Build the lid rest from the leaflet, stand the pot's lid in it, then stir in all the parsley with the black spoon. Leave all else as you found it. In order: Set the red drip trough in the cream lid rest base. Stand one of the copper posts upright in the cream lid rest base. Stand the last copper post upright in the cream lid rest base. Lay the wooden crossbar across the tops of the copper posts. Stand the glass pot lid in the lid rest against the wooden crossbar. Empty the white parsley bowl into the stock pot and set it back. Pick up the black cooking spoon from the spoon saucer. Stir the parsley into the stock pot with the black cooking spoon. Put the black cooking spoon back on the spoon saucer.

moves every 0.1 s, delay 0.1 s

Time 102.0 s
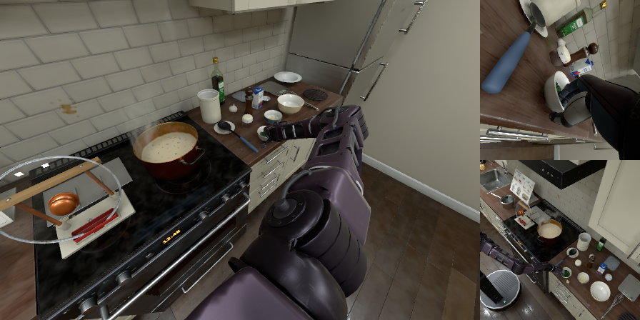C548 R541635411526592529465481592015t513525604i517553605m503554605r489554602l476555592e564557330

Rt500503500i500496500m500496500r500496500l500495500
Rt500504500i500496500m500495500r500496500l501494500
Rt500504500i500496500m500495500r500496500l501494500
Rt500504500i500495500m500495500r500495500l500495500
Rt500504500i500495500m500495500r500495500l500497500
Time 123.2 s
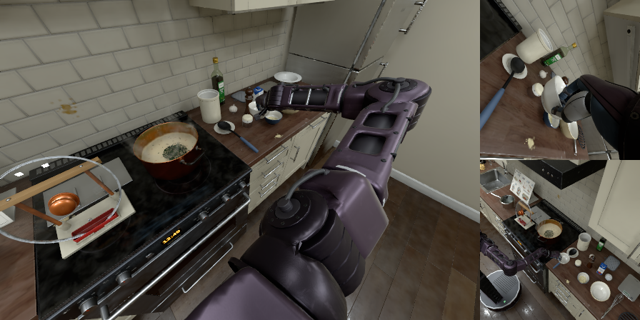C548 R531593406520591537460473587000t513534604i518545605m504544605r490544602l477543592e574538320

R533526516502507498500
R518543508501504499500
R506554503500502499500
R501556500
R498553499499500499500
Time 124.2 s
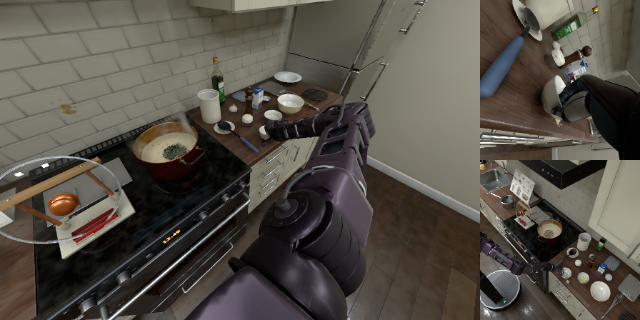C548 R541632410525591533465477591000t513534604i518545605m504544605r490544602l477543592e565555328

R499504499
Rm501495498r501495497
hold
hold
hold
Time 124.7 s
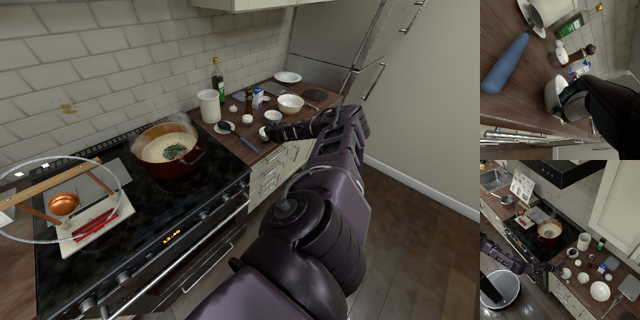C548 R541634411526591532465478591000t513534604i518545605m504543605r490544601l477543592e564557329

hold
hold
R499499500
Rt500527485r500496498
hold
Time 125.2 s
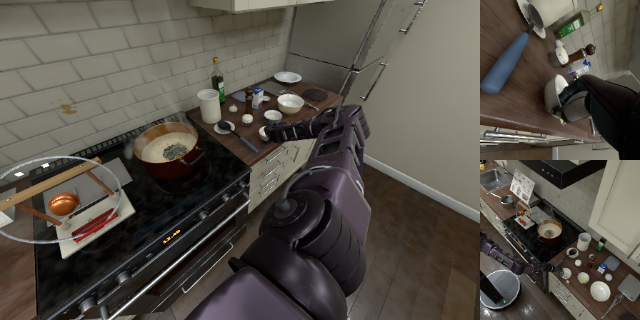C548 R541634411526591532465478591000t513534604i518545605m504543605r490544601l477543592e564557329

hold
hold
hold
R499499499
hold
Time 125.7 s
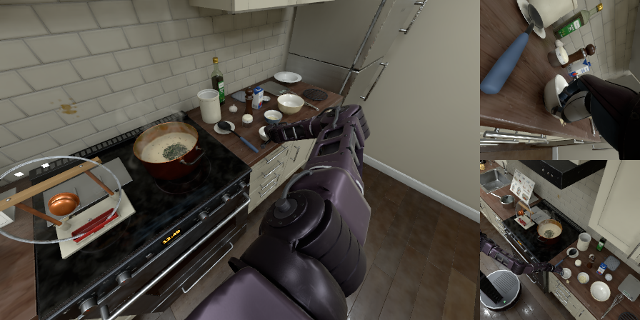C548 R541634411526591532465478591000t513534604i518545605m504543605r489544601l477543592e564557329

hold
hold
hold
hold
hold
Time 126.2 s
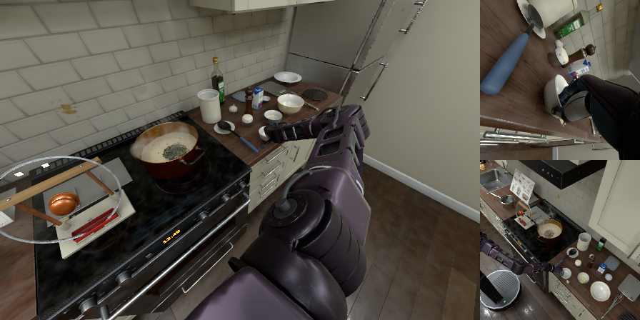C548 R541634411526591532465478591000t513534604i518545605m504543605r489544601l477543592e564557329

hold
hold
hold
hold
hold
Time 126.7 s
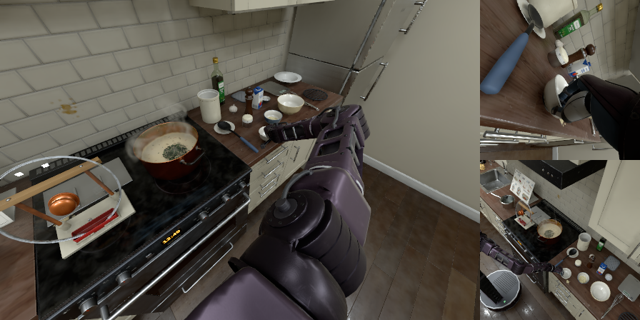C548 R541634411526591532465478591000t513534604i518545605m504543605r489544601l477543592e564557329

hold
hold
hold
hold
hold
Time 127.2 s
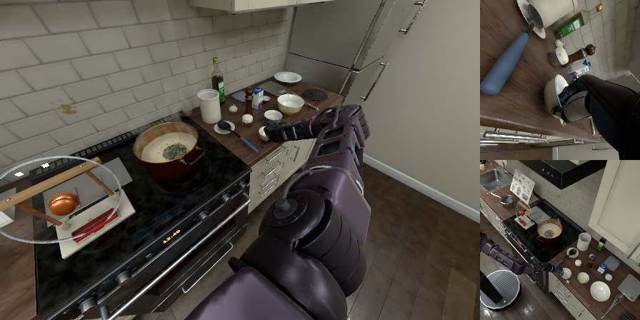C548 R541634411526591532465478591000t513534604i518545605m504543605r489544601l477543592e564557329

hold
hold
hold
hold
hold
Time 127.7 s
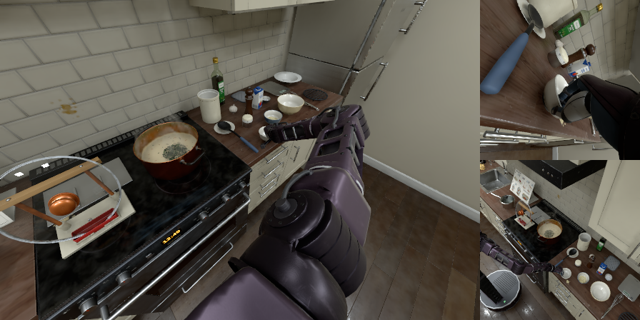C548 R541634411526591532465478591000t513534604i518545605m504543605r489544601l477543592e564557329

hold
hold
Rt499521490i499483491m500496497r500497499
Rt499507497i500494497m500498499r500499500
Rt500499500i500501500m500501500r500501500l500501500
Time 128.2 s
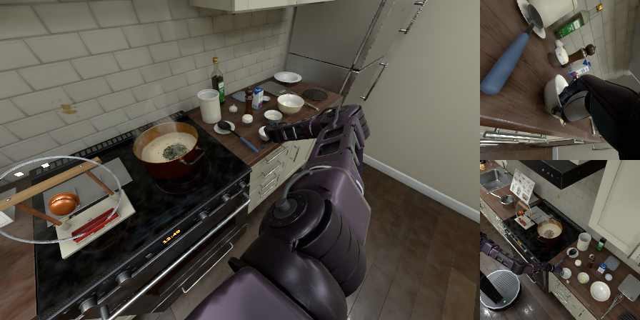C548 R541634411526591532465478591000t513533604i517545605m504544605r489544602l477543592e564557329

Rt500497500i501503500m500503500r500503500l500504500
Rt500496500i500505500m500505500r500504500
Rt499487500i500514500m500513500r500514500l500515500
Rt499486500i500512500m500513500r500512500l500513500
Rt500491500i500508500l500510500
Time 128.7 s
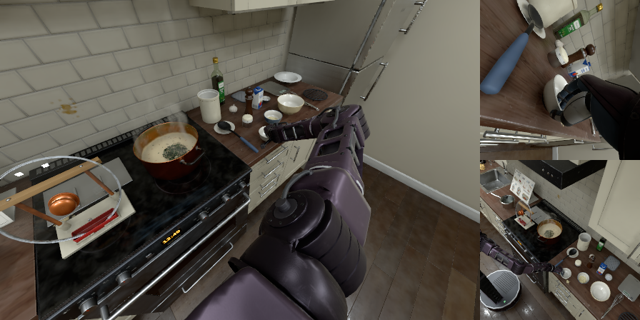C548 R541634411526591532465478591016t513525604i518555605m504552605r489553602l476551592e564557329

Rt500497500r500504500l501507500
hold
hold
hold
hold
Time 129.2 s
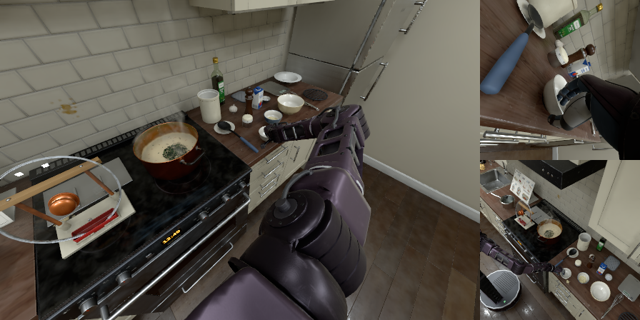C548 R541634411526591532465478591027t513519604i518559605m504559605r489559602l477561592e564557329

hold
hold
hold
hold
hold
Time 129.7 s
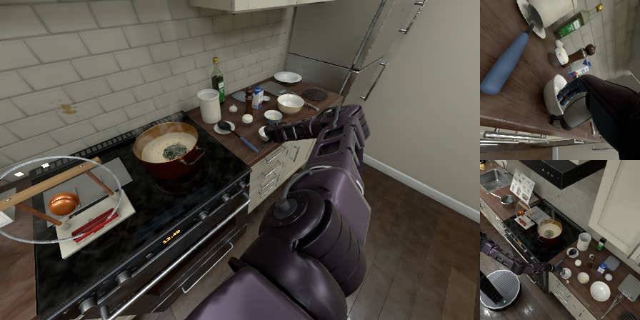C548 R541634411526591532465478591027t513519604i518559605m504559605r489559602l477561592e564557329

hold
hold
hold
hold
hold
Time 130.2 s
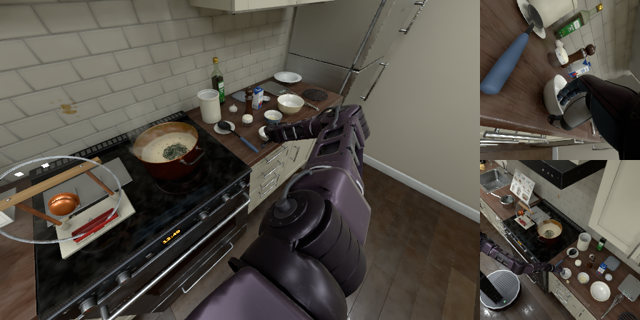C548 R541634411526591532465478591027t513519604i518559605m504559605r489559602l477561592e564557329

hold
hold
R499496499e499497501
R499489499e499490501
R499480499e499481500
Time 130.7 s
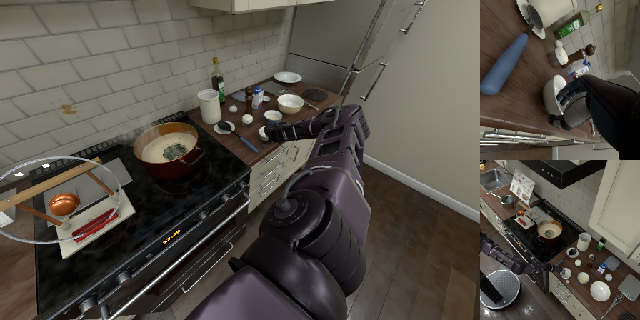C548 R541634411526591532465477591027t513519604i518559605m504559605r489559602l477561592e564558329

R499473499e500476500
R500470499e501474499
R500473499499500500500e501476500
R500476499e500478500
R499481499e498481501
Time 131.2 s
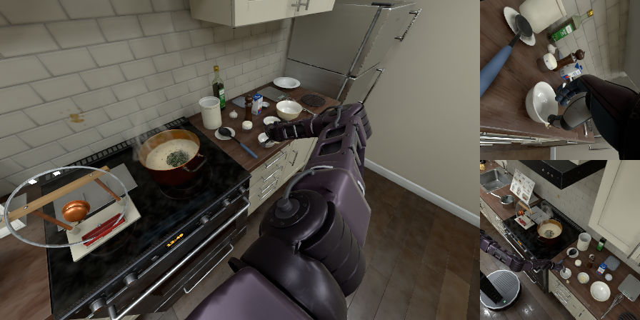C548 R541633411526591532465478591027t513519604i518559605m504559605r489559602l477561592e564556329

R499488499e497486502
hold
hold
hold
hold
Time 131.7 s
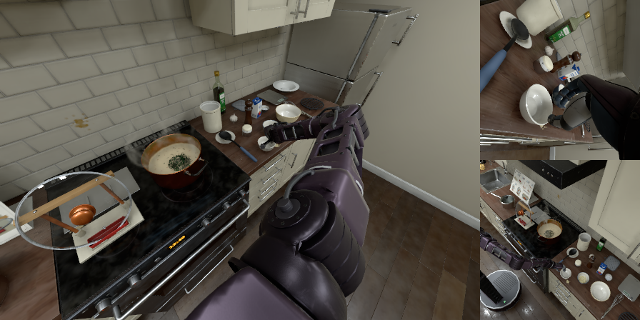C548 R541635411526591531465478591027t513519604i518559605m504559605r489559602l477561592e564557330

hold
hold
hold
hold
hold
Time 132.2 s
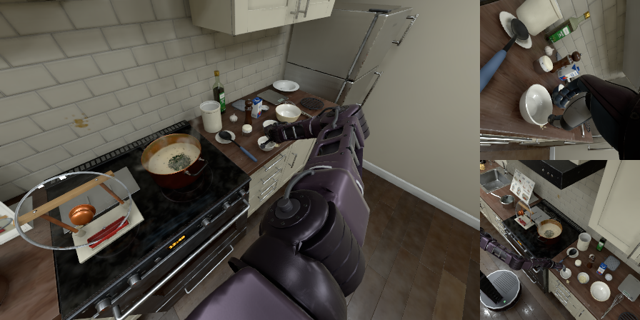C548 R541634411526591531465478591027t513519604i518559605m504559605r489559602l477561592e564557330

B500496500
B501489500
B502480500
B502472499
B502464499
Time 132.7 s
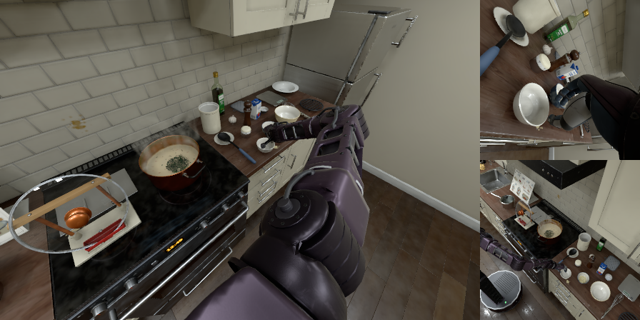C548 R542634411526591532465478591027t513519604i518559605m504559605r489559602l477561592e564557331

B503458499
B503453500
B503449500
B503446499
B504444499
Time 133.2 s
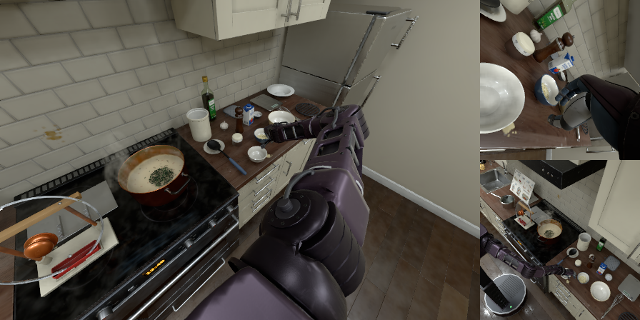C548 R541634411526591532465478591027t513519604i518559605m504559605r489559602l477561592e564557330

B504445499
B504446499
B503450499
B503455500
B503460500
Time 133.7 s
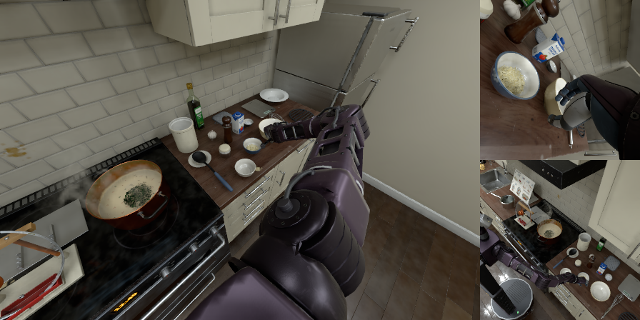C548 R541635411526591531465478591027t513519604i518559605m504559605r489559602l477561592e562557327

B502467499
B501475499
B501484500
B501492500
hold
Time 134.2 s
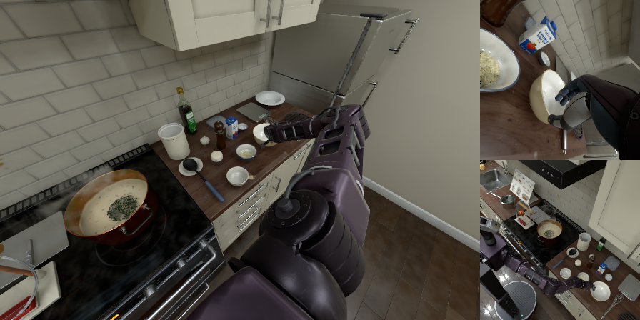C548 R540634410525591531465478591027t513519604i518559605m504559605r489559602l477561592e563557329

hold
hold
hold
hold
hold
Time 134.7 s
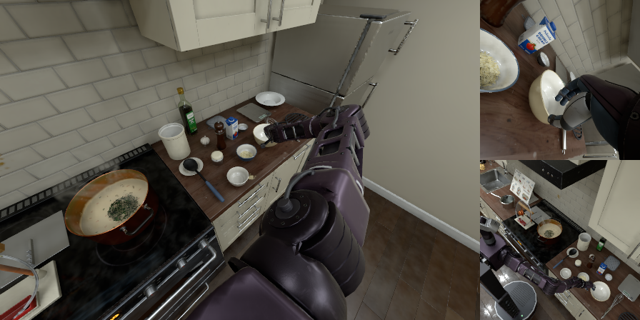C548 R541634411526591532465478591027t513519604i518559605m504559605r489559602l477561592e564557330

hold
hold
hold
hold
hold
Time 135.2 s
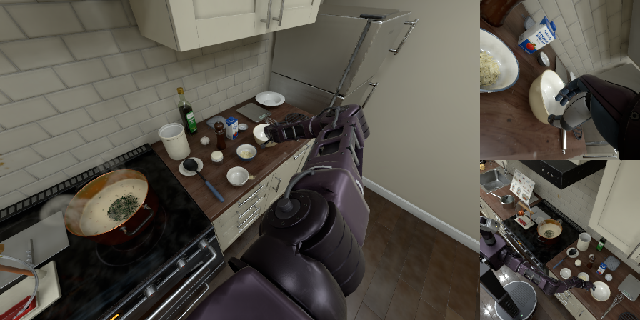C548 R541634411526591531465478591027t513519604i518559605m504559605r489559602l477561592e564557330

hold
hold
hold
hold
hold
